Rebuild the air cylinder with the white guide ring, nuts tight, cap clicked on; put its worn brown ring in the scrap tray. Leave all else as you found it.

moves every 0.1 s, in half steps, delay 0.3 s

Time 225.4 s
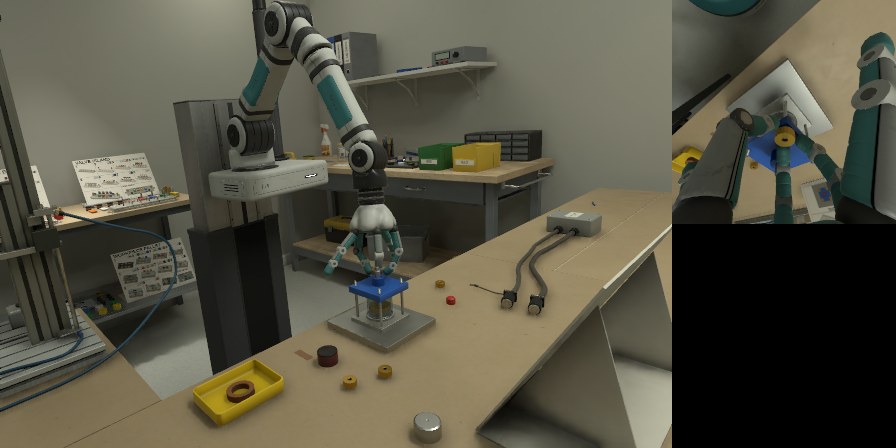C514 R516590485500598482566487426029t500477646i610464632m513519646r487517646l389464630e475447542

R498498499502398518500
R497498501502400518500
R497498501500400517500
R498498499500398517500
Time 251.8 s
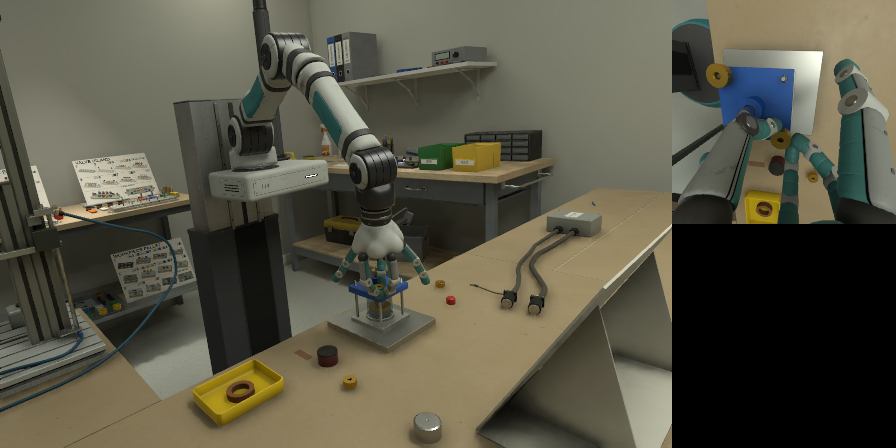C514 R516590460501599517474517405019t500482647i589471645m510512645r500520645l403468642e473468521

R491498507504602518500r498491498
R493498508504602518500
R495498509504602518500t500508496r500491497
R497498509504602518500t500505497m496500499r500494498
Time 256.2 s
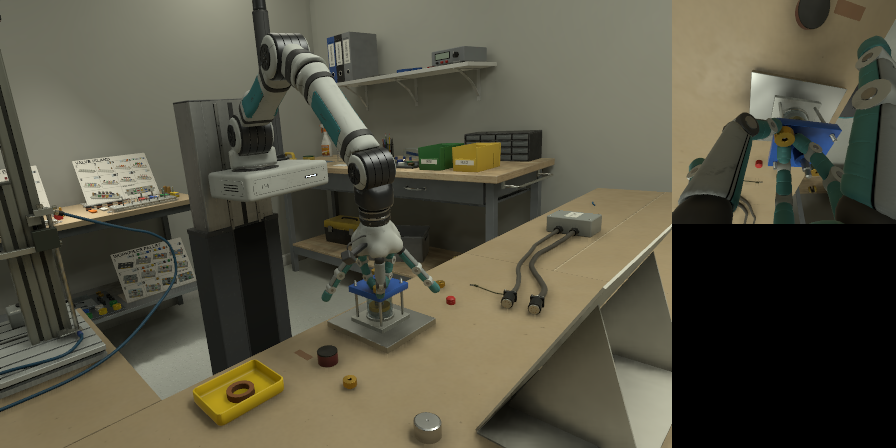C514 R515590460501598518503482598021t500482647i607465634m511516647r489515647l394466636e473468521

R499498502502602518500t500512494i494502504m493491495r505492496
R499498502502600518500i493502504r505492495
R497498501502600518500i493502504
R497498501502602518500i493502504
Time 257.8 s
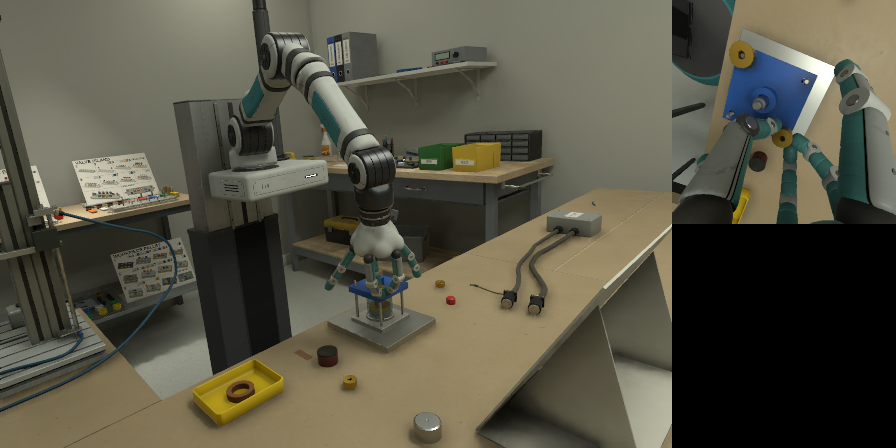C514 R516590460501599517506517402020t500482647i589471645m509513646r498519645l400468640e473468521

R496498505502602518500
R496498505502602518500
R496498505502602518500
R499500504502602518500
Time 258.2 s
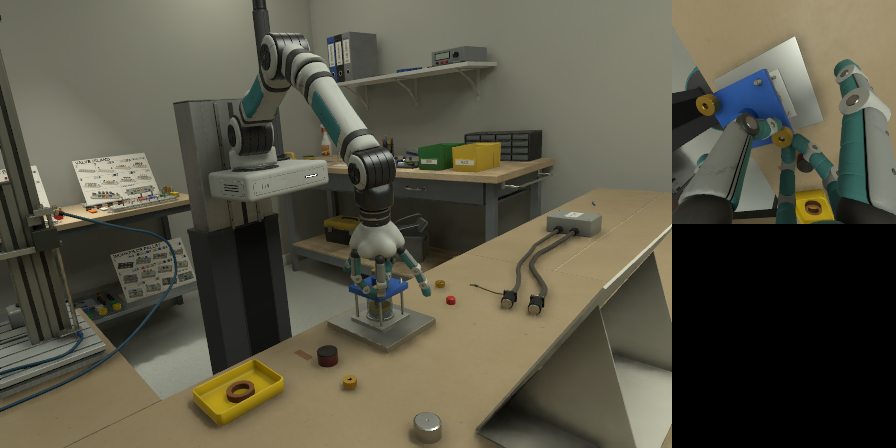C514 R515590460501599517434514426019t500482647i589471645m510514646r496517646l400468640e473468521

R499498504502602518500
R499498504502602518500t500507497m497497499r500495498
R499500504502602518500t500501500m499500500r500499500
R499500504502592518500t500499500m500500499r499500500
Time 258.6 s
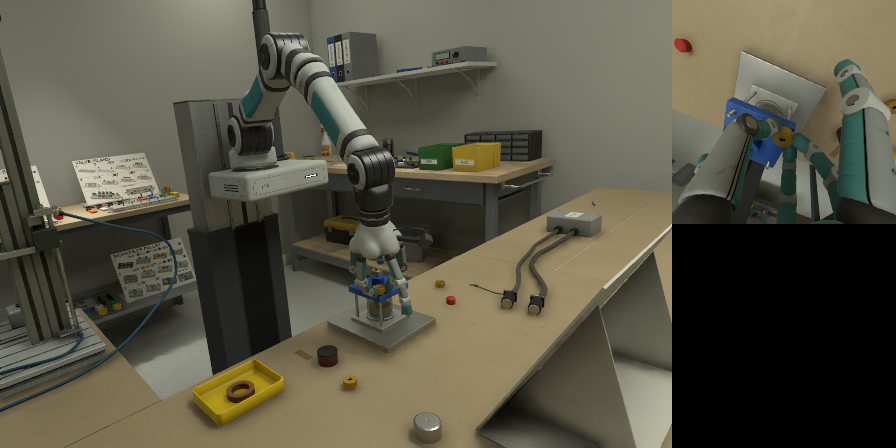C514 R515590460501599517400502493019t500483647i589471645m511514646r497518646l400468640e473468521

R499500502500554511500t500499500m499501499
R499500502499518502500t500499499m499501499r499500499
R499498502500502500500m499501500r498501500
Rt500496500m501504500r496504500
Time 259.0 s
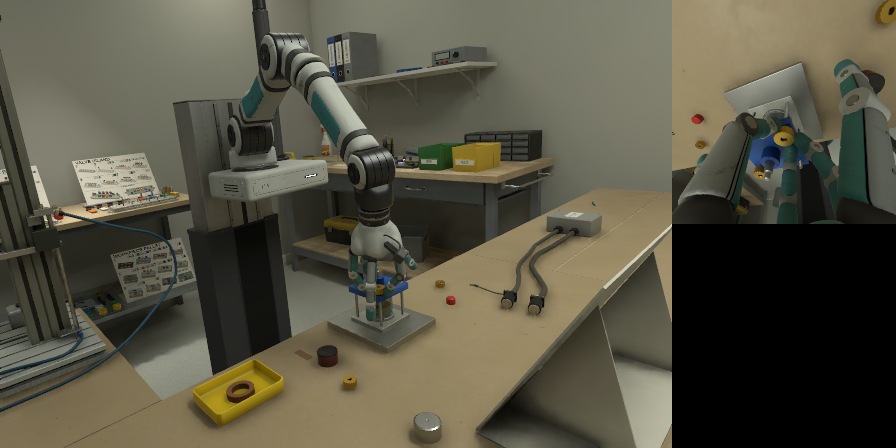C514 R515590460501598518419490558022t500481648i589471645m513514646r497519646l400468640e473468521

Rt500495499i511496494m503506500r493502500l494498495
Rt500496500i516495490r493500501l491497493
R497494501t500499500i516495489m501502501r494499501l493498494
R497478501i512496491r496499501l495498496
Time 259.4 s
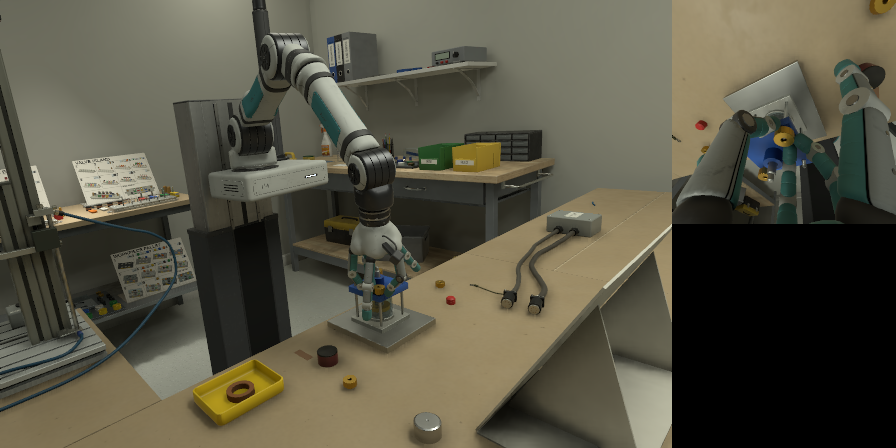C514 R515590460501598517421490560027t500478647i590471645m513517646r494521646l400468640e473468521

R497462497498494499500i509497493l495498495
R489456483498474495500i506498495r498500500l494498495
R480462467496448492500i503499497
R474468450493424489500
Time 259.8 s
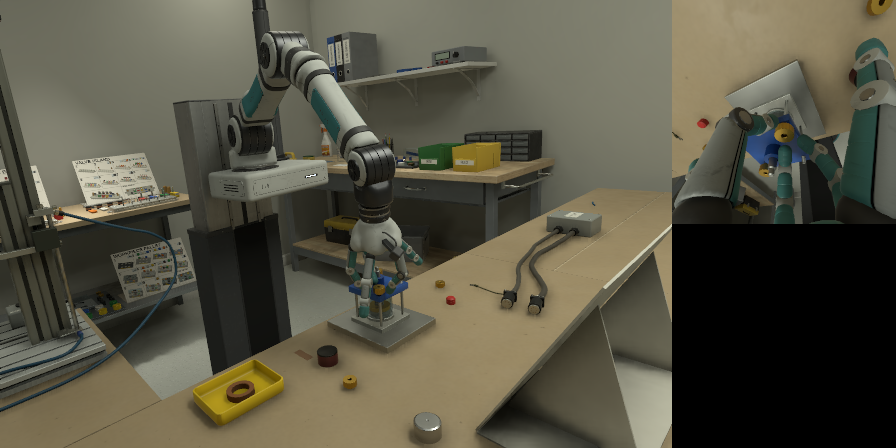C514 R515588460501599517421490560032t500476647i608465633m515520647r487520646l392465634e473467521

R471476440492408486500l497499497
R468482437492402488500
R468488437491400490500
R469498439491402490500
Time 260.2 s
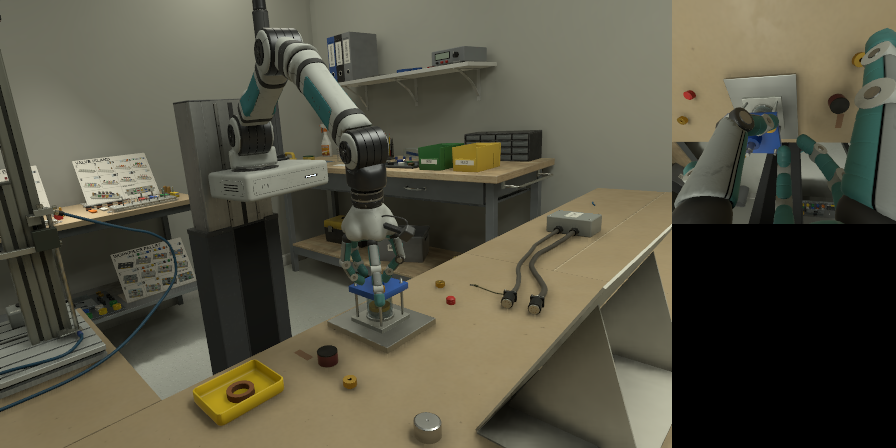C514 R512581453500599514404496528033t500476647i612464630m515520647r486520646l389464631e470465521

R469506439490404492500l497499497
R469520439491402495500
R470536438491402495500
R472560443491410497500l498499498
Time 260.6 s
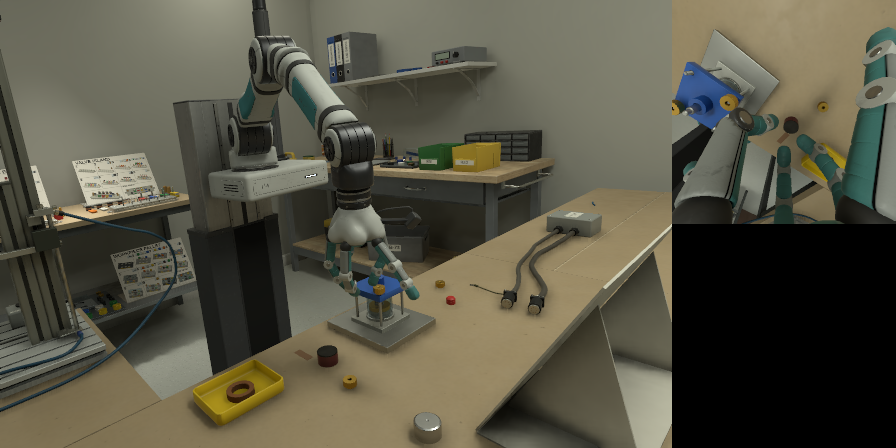C514 R505579437500600508415505448033t500476647i612464629m515520647r486520646l389464631e467470517

R475578452492422499500
R484584468494446500500
R489578483496470499500
R494558493498486499500
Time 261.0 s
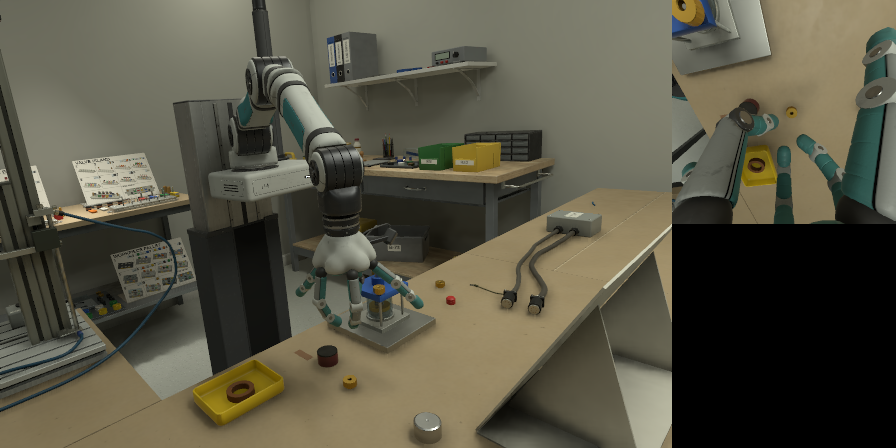C514 R498589424500600502468502405033t500476647i612464629m515520647r486520646l388464630e465481510

R498538499
R501518503
R501504503498500499500
hold
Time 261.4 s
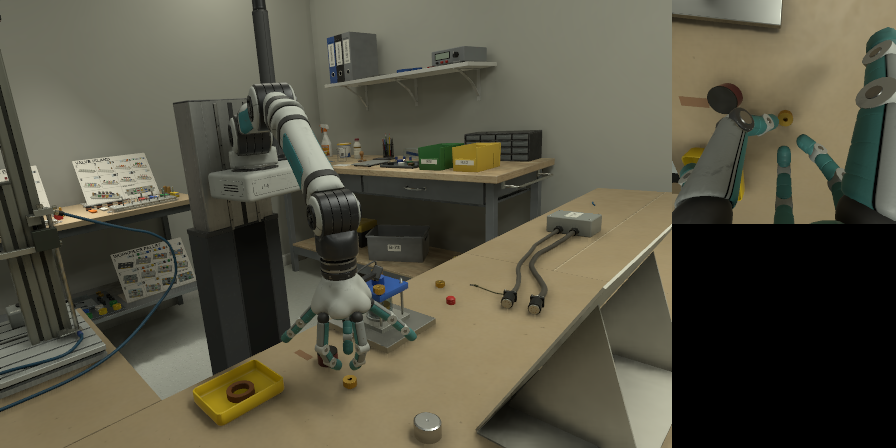C514 R496605420500600501489501401033t500476647i612464629m515520647r486520646l387463629e465495506

Rl501500500
hold
Rl500500499
Rl498500498
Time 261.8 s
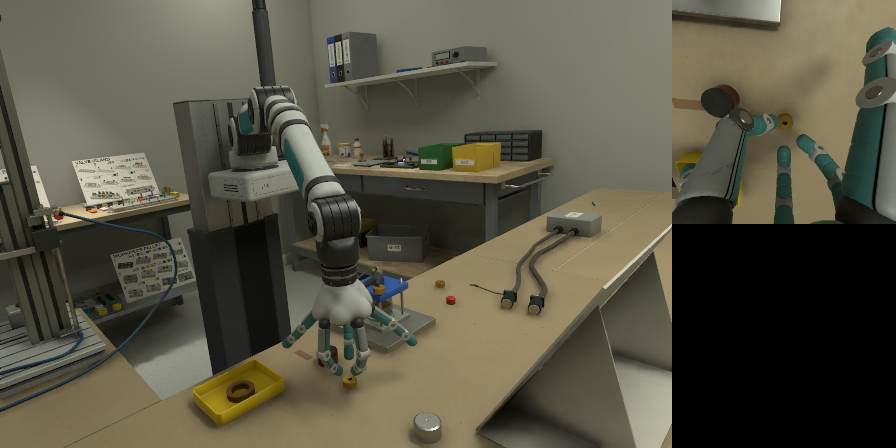C514 R497606420500600500489500401033t500476647i612464629m515520647r486520646l387463629e465497505

Rl498500498
R499500502
R499516502l498499498
R499532502l498499498
R499538502
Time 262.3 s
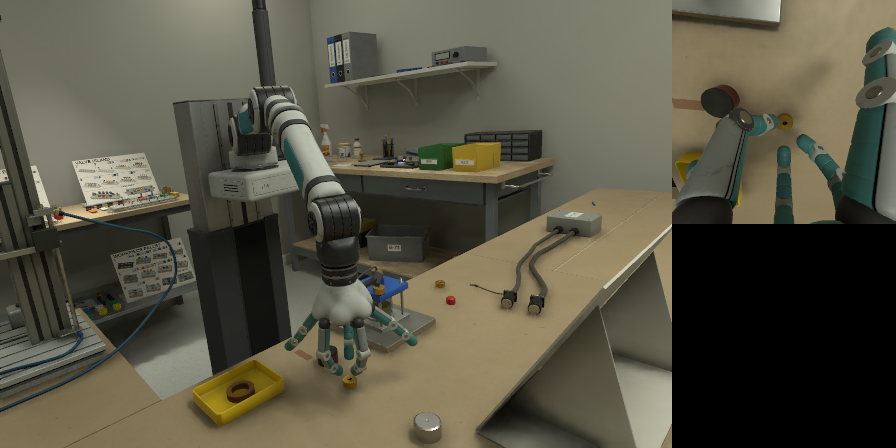C514 R497606420500600500489500401033t500476647i612464629m515520647r486520646l392465633e465497506

R499534502t500502500m499498500r501499500l495498495
R499520504t500506500m497496500r503496500
R499506502m497496500
Rt500506500m497495500r503496500
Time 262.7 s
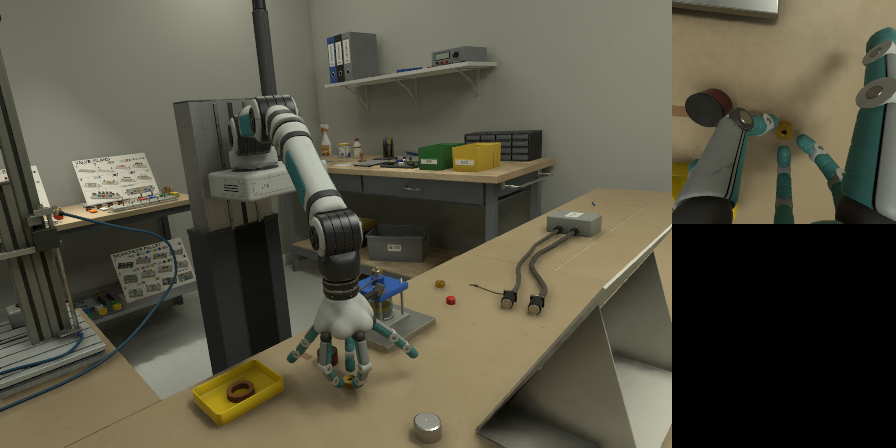C514 R497613420500600500489500401033t500476647i612464629m514520647r486520646l393465634e465502505

Rt500506500m496495500r503496500l496499496
Rt500501499m499499499r503496500
Rt500504498m498497498r501498499
R499496502t500507496i498501502m496495496r503496497l498499498
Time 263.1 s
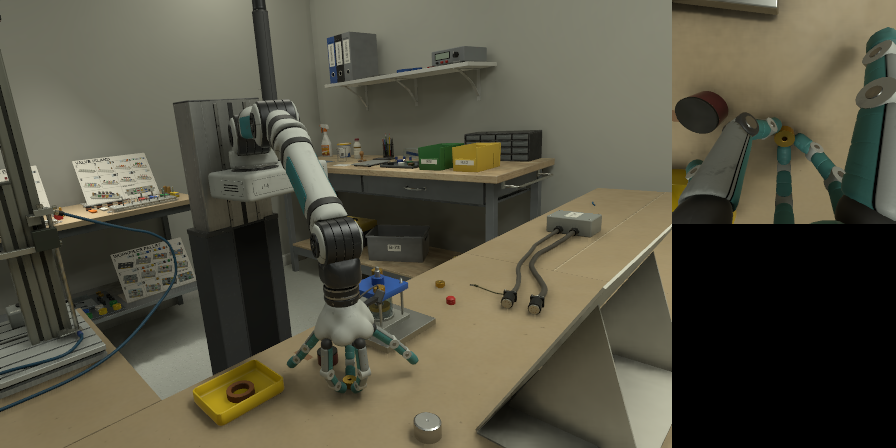C514 R497615420500600500489500401022t500482647i612464629m512516647r488516647l391464633e465505505

R499478504t500511495i495502505m495493496r504494496l501500501
R500452504500496500500i494502505m495492496r505494496l504502504
R500420511498484499500i494502505l506502504
R502400522498468499500i494502505l506502505
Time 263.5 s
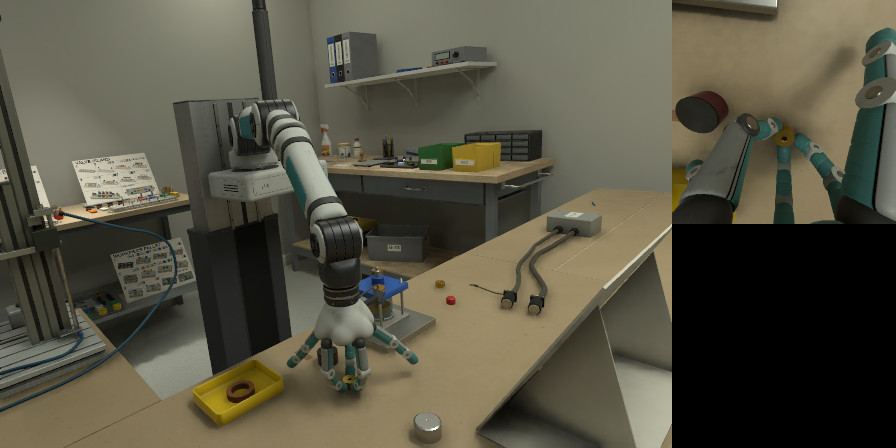C514 R497615420500600500489500401021t500483647i612464630m511515647r489515647l391465633e465504505

R504396540500440500500i494502505r504493496l506502504
R506408558501414498500i494502504l506502504
R506428564499400497500i494502504l503501502
R505448566499396497500t500509495i494501504
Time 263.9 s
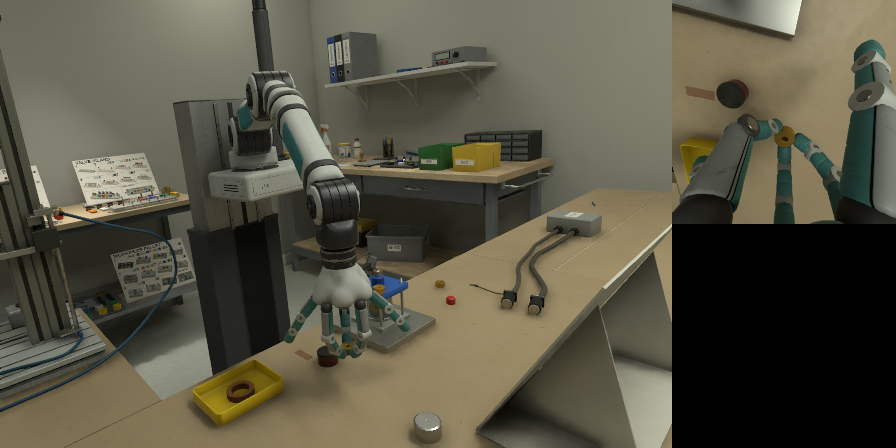C514 R497600422501600499501499400020t500483647i605466636m511515647r490515647l397467638e465489507

R507464567498394499500i494502504
R507472567498394499500
R507480567496394499500i499501501
R507486567496394499500
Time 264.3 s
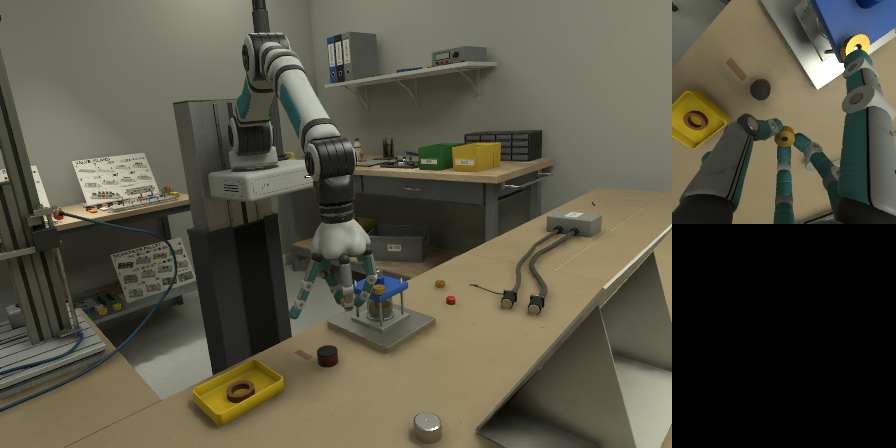C514 R499583437503600499573497432020t500483647i597468641m511515647r489515647l404469643e464468516

R507490567496394499500
R507494567496396499500i502499499
R507500567494396498500
R505504566494394498500i503499498
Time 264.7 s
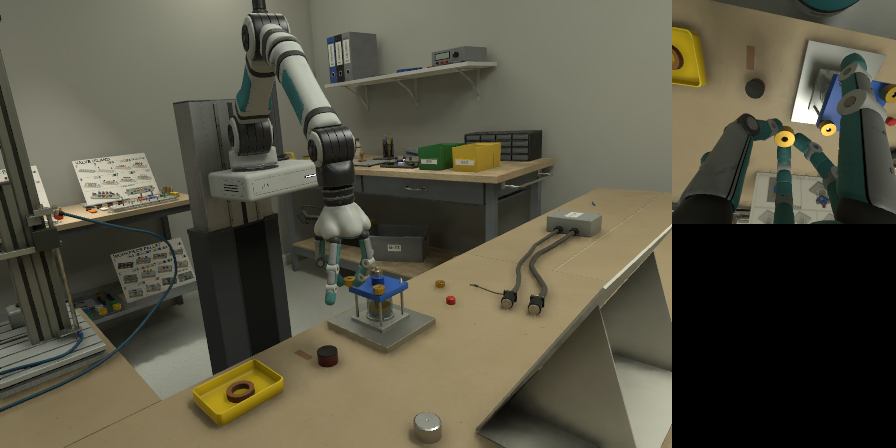C514 R501580451505600499600495505020t500483647i596469643m511515647r489515647l404469642e463456525

R504506563494398498500
R506510558494408498500
R505512544494430498500
R502512530496452499500
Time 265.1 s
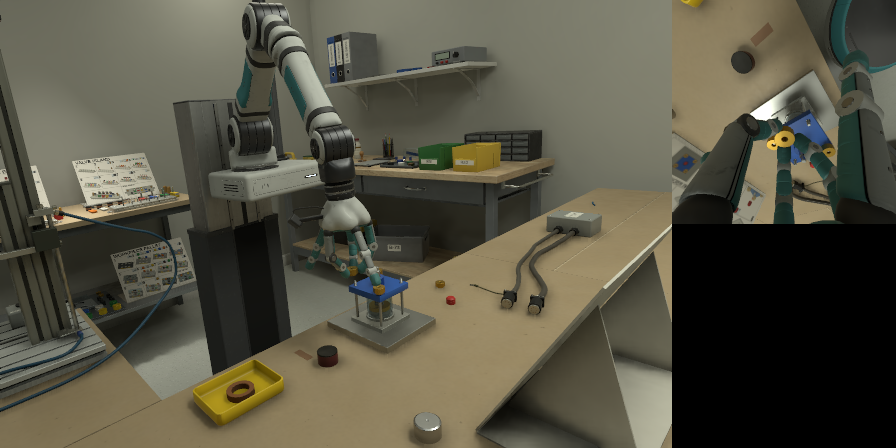C514 R502580465507600499566496575020t500483647i598468641m511515647r489515647l404469642e463449532

R499506515498476499500
R499502504
hold
hold
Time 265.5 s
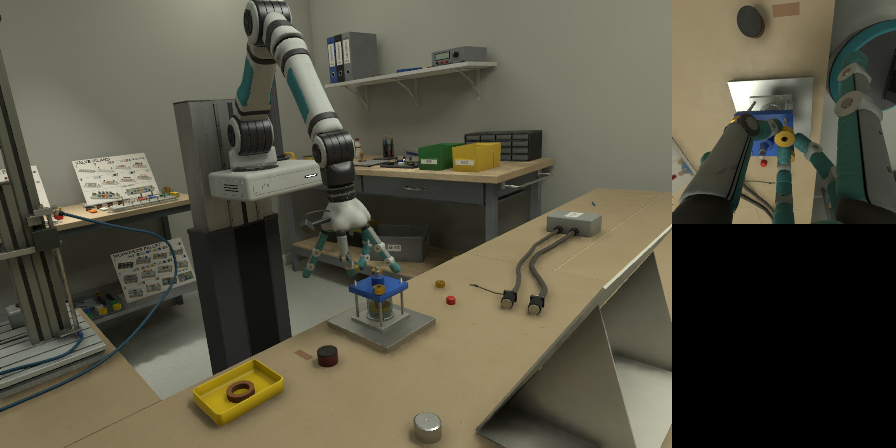C514 R503583474508600499525499597020t500483647i597469642m511515647r489515647l403469642e464446535

hold
R498510499
R498524499
R498530499
R498524499
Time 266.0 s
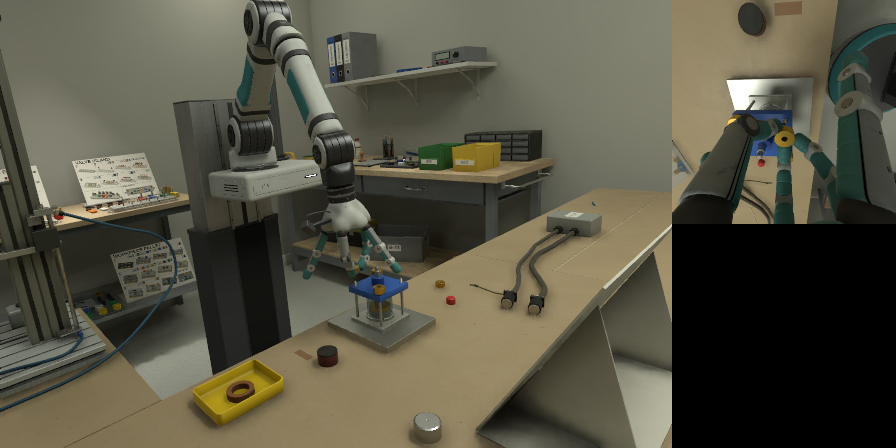C514 R503583474508600499524499597020t500483647i597469642m511515647r489515647l403469642e464446535

R497514501
hold
R497500503500498500500
hold
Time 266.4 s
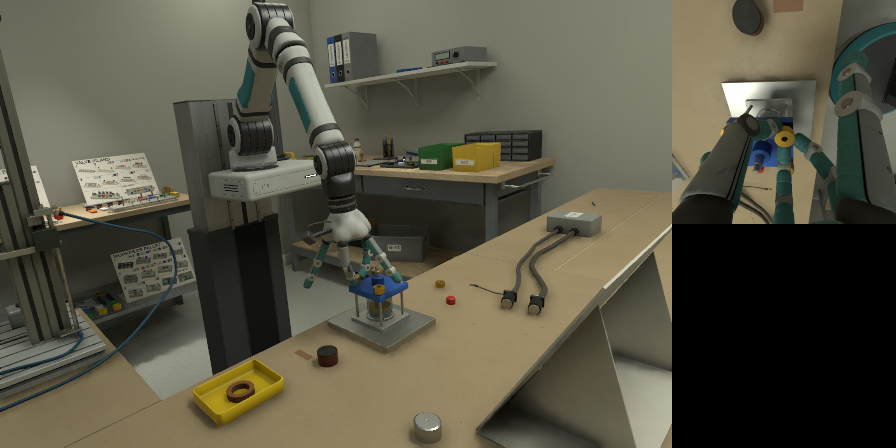C514 R503589473508600500524498597020t500483647i597469642m511515647r489515647l403469642e465449532

hold
R497500501505548491500
R496500500510598485500
R495500502516618487500
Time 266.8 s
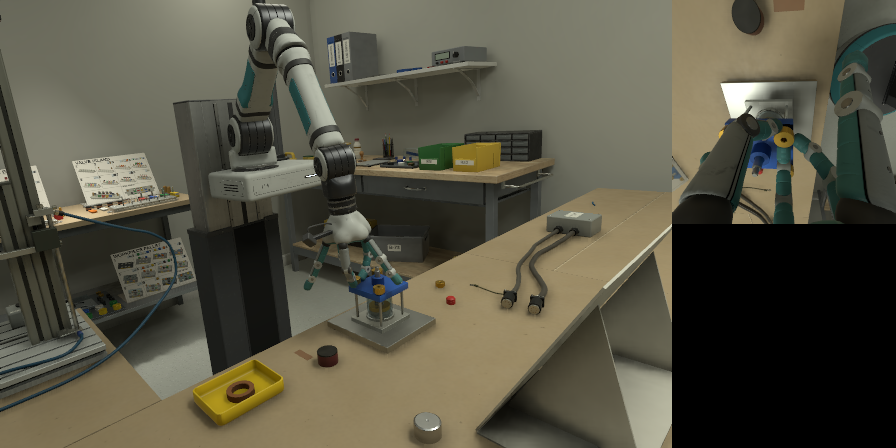C514 R503590473508600499524499597020t500483647i597469642m510515647r489515647l403469642e465450532

R497500503519618490500
R497500501519610494500
R499500502518604498500t500508496i502499498m495492495r505492495
R499500502518602498500
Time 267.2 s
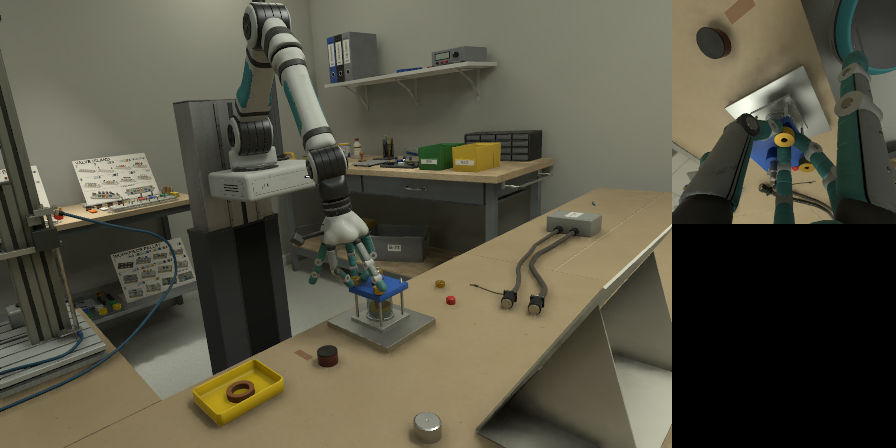C514 R503590473516599499573489568020t500483646i597469642m511515647r489516647l403469642e463449532

R499500502518602498500
R499500502518602498500
R500500500518602498500
R500500500518602498500
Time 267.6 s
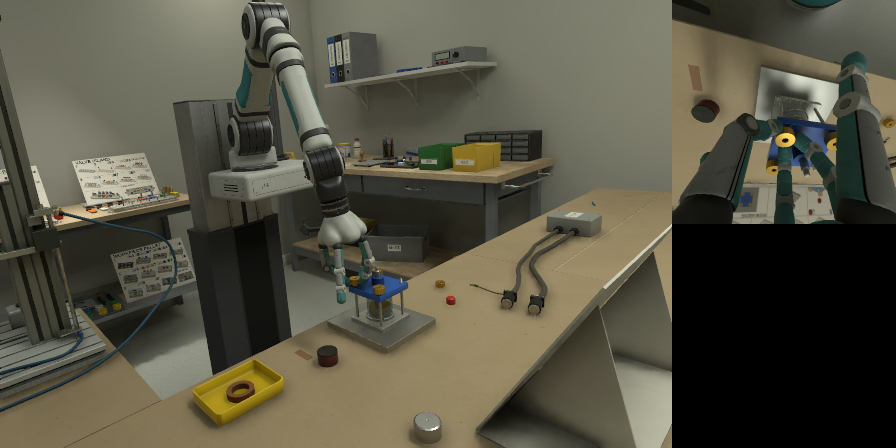C514 R503590473517599499598483493020t500484646i596469643m512515647r490516647l403468642e463449532

R500498500518602498500
R500498500516600497500
R500500500516600497500
R500500500518602498500
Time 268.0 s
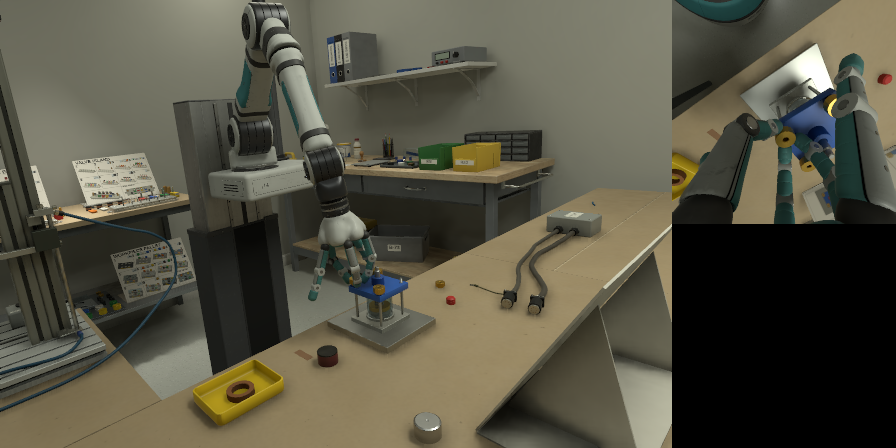C514 R503590473517599499572487431020t500484646i595469643m512515647r490516646l403468642e463449532

R500498500518602498500m493493495r502493497
R500498500518602498500
R498500499516602497500
R497500501516602497500
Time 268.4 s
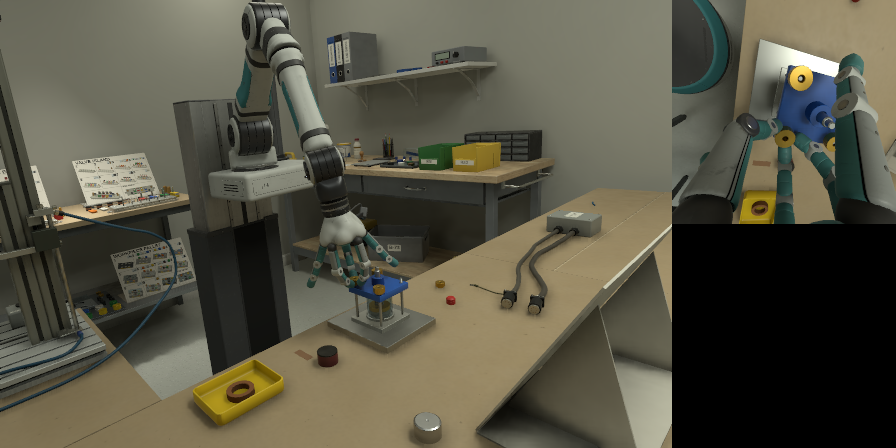C514 R503590473517599499494500400020t500483647i595469643m512514647r490515646l403468642e463449532

R499498502518602498500m496494496r504495497
R499500502518600498500
R498500499518600498500
R498498499518602498500
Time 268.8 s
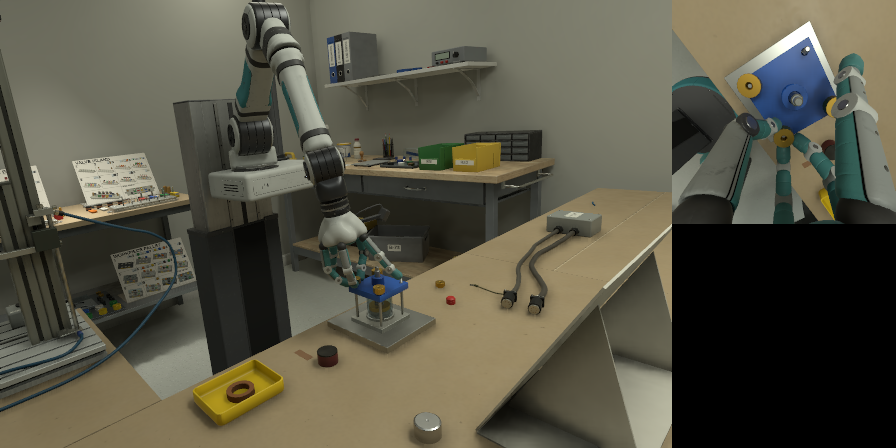C514 R503590473517599499427512433019t500482647i595469643m511514646r489514645l403468642e463449532

R500498500518602498500m496495498r502495498
R500498500518602498500t500506497i503499498m498497499r502497499l499500499
R498500499518602498500t500501500i501500500m500499500r501499500l499500500
R498500499514588497500t500499500m500500499r500500499
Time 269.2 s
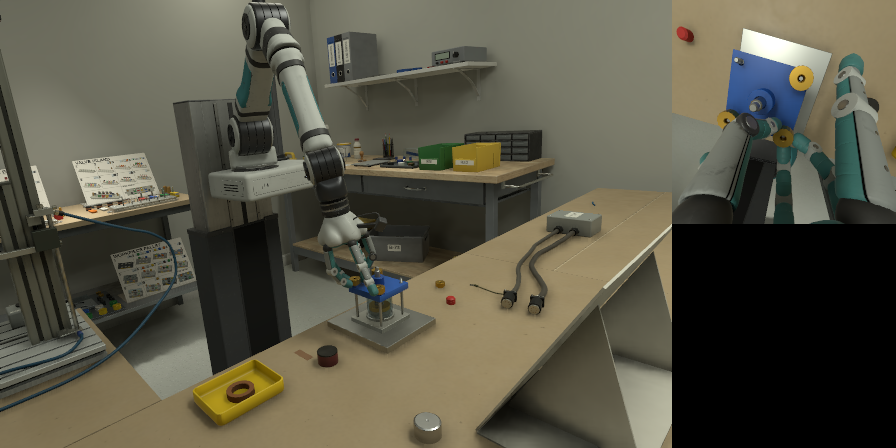C514 R503590473517599499402517504019t500481647i595469643m511513645r490514645l403468642e463449532

R500500500503516499500t500499500m501500500r500500499l499499499
R499500502489440500500t500499500m501501500r500500499
R499498502483404500500t500499500i499500500m501501500r499500500l501500501
R498498499480398501500t500496499i503499498m503503500r498503500l497499499
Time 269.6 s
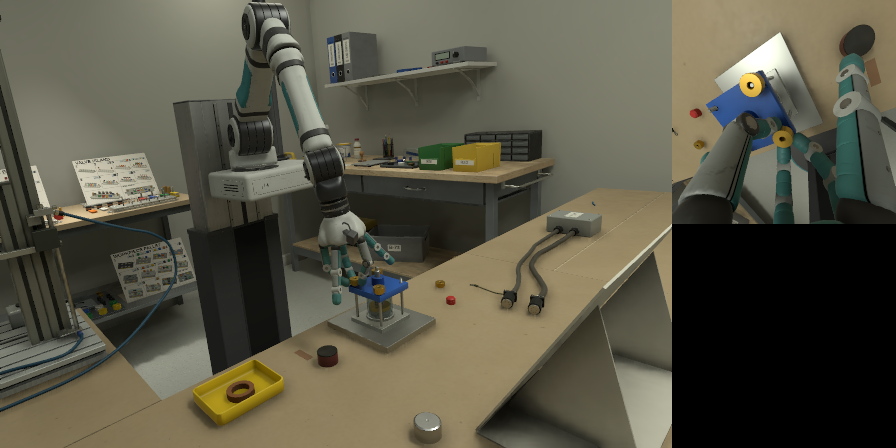C514 R503590473517598499430513571021t500481648i595469643m511514646r489515646l403469642e463449532

R498498499480398501500i502499499l497499498
R499498502483398500500i503499498m501502500
R497498501483400500500i508497494l494498495
R497500501482400502500i506498495r500500501l491497493
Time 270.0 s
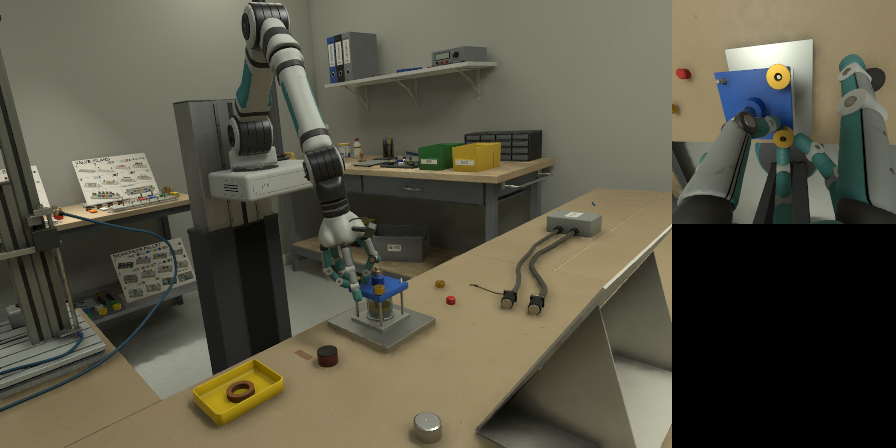C514 R503590473517598499403517519025t500479648i595469643m513516646r487516646l402468642e463449532

R497500501482398502500t500501500i513496490m500501501r500500501l492498494
R499498502482398502500i510497492l488496490
R499498502483398500500l491497492
R499498502483398500500i505498496
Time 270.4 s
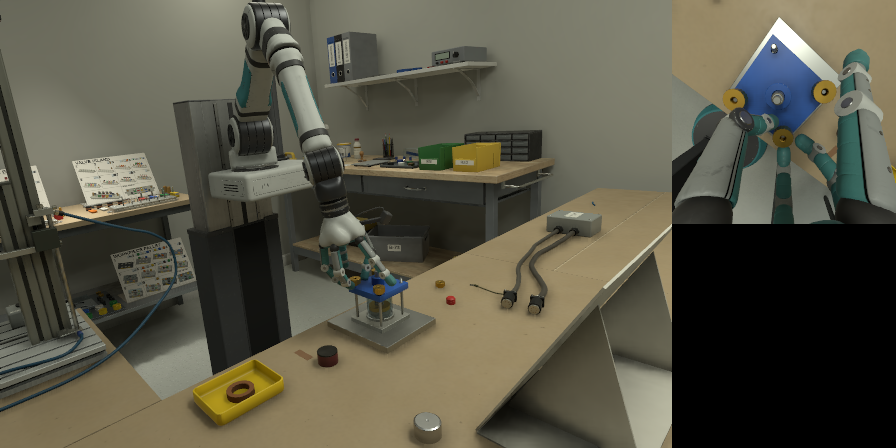C514 R503590473517598499418514445030t500476647i599468640m514518646r486518646l400467640e463449532

R497498501480400501500i505498495
R497498501480400501500r500501500l496499496
R499498502482398502500i503499497l497499498
R500498500482398502500
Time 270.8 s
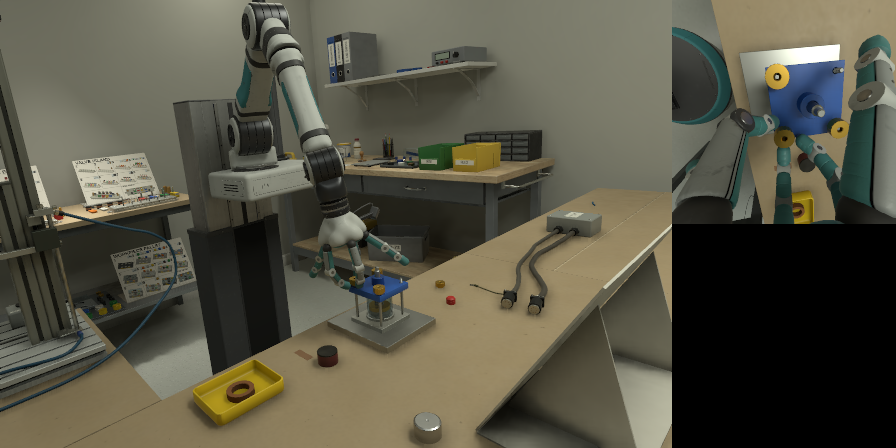C514 R503590473517598500480503402030t500477647i609465633m514519647r486518646l391464633e463449531

R498498499483398500500l496499497
R497500501483400500500
R497500501482400502500
R499498502482398502500
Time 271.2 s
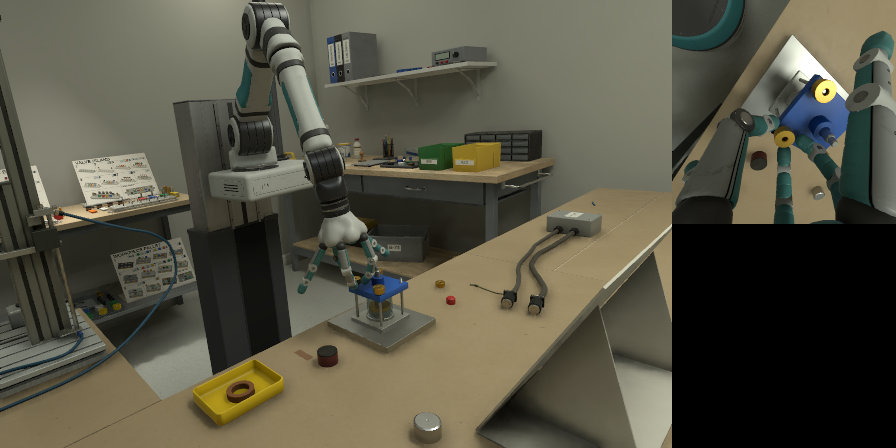C514 R503590473517599499545491411030t500477647i610464632m514519647r486519646l390464632e463449532

R499498502480398501500
R499498502480398501500
R499498502482400502500
R497498501482400502500
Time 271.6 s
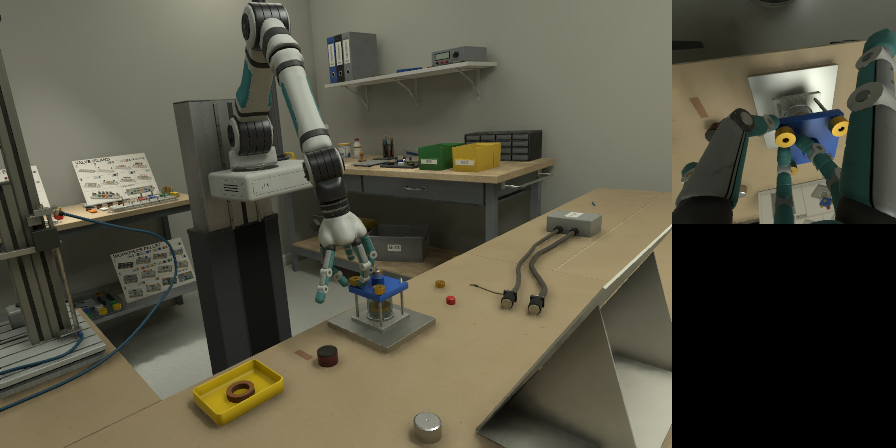C514 R503590473517598499596483478030t500477647i612464630m513518647r486519646l388464630e463449531

R497498501483398500500t500501500i501500499m500499500
R499498502483398500500t500505500m498497500r502498501
R499498502480398501500t500506500m497496500r503497501
R499498502485418501500t500506500m497496500r503496500
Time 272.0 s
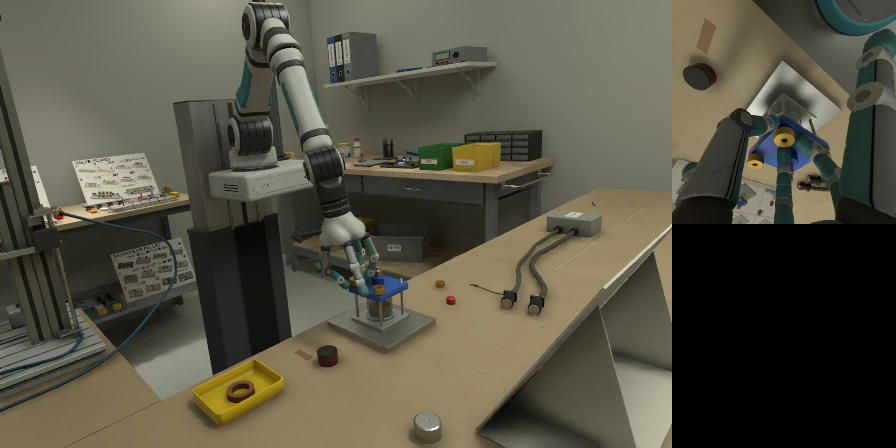C514 R503590473517599499584486553029t500477647i612464630m513518647r486518646l388464630e463449532

R497498501493458502500t500501500m497496500r504495500
Rt500503499m499498499r502498499
Rt500506497i501499499m498496497r504496497l501500500
Rt500510495i498500502m497494496r505494495l503501503
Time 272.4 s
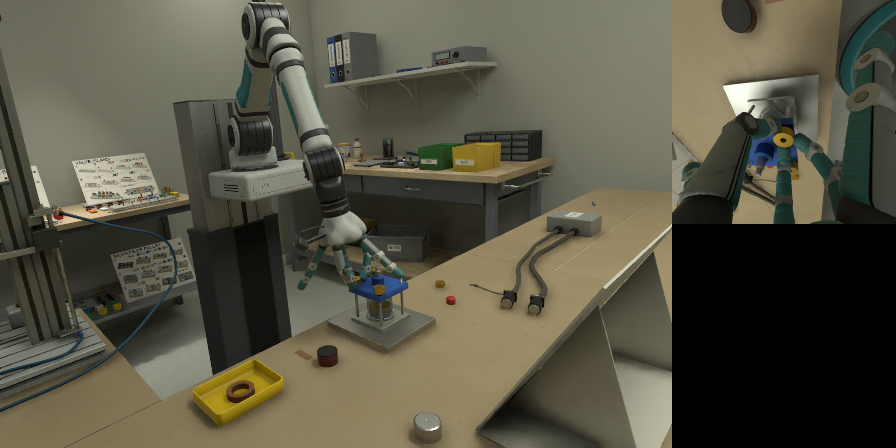C514 R503590473517598499528496596023t500481648i610464631m511516647r488516647l388464630e463449532

Rt500510494i495502504m496493496r506493495l506502505
Ri493503506l506502505
Rt500509495i494502505r505493496l506502505
R498498499i494502505l506502505
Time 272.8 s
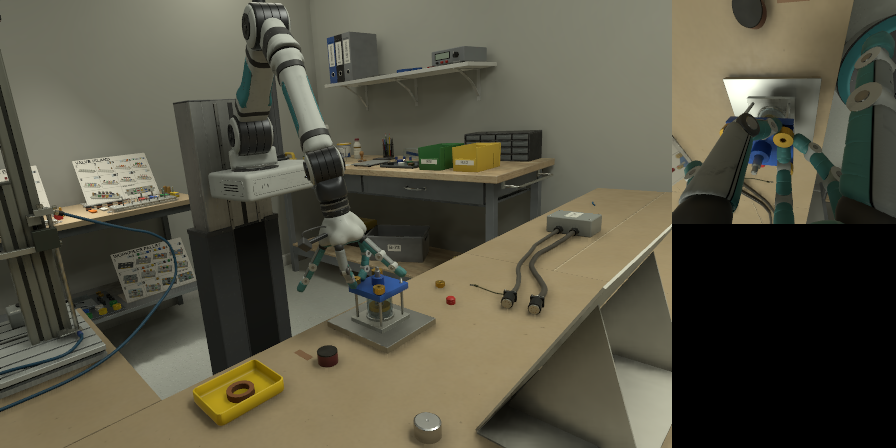C514 R503590473517599499523497597021t500482647i610464632m510515647r489515647l391465633e463449532

hold
hold
R497498501507542498500
R497498501513586499500
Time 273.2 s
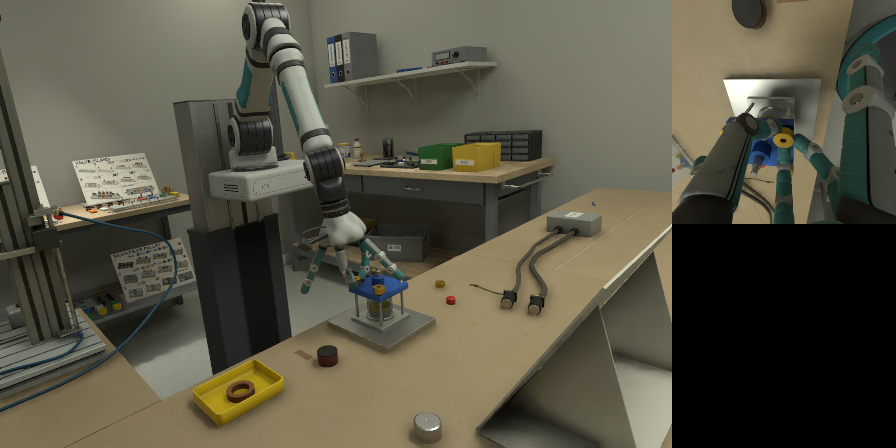C514 R503590473517599499523497597020t500483646i603467638m510515647r489515647l398467638e463449531

R497498501518600498500
R499498502518600498500
R499498502518602498500
R499498502518602498500
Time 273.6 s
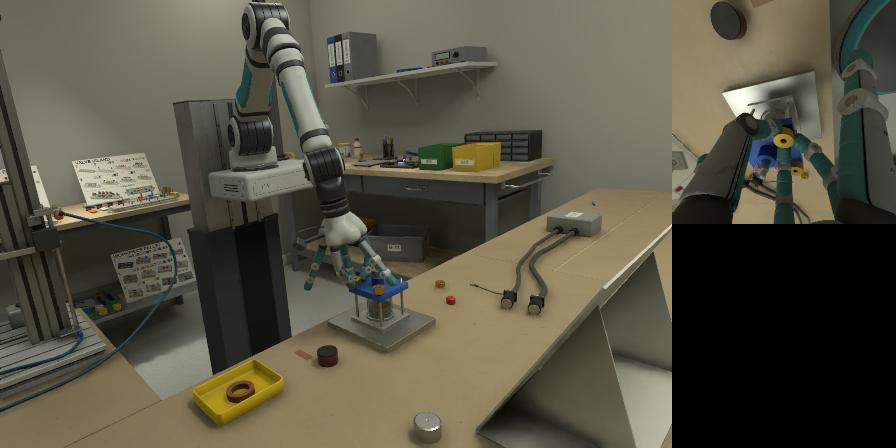C514 R503590473517599499552492585020t500483646i600468640m511515647r489516647l400468640e463449532

R497498501518602498500t500508496m495492495r504491495
R499498502518602498500
R500498500518602498500
R498498499520602499500
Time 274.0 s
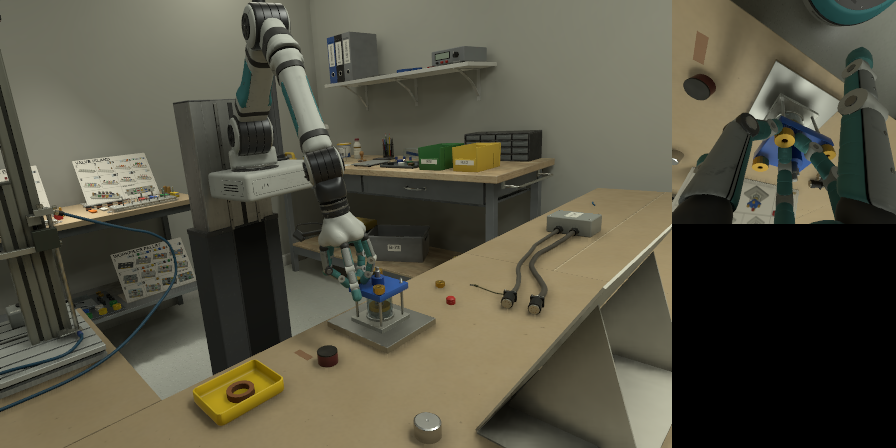C514 R503590473517598499596483524020t500483646i600468640m511515647r490516647l400468640e463449532

R497498501518602498500
R499498502518600498500m493492495r502492497
R500498500518600498500
R498498499518602498500
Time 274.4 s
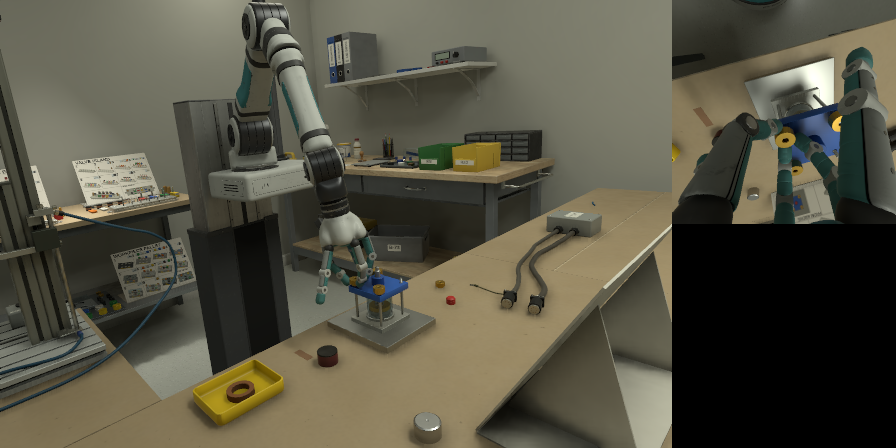C514 R503590473517599499584485448020t500483646i600468640m512515647r490516646l400468640e463449531

R497498501518602498500
R497498501518602498500
R497498501518602498500
R497498501518602498500
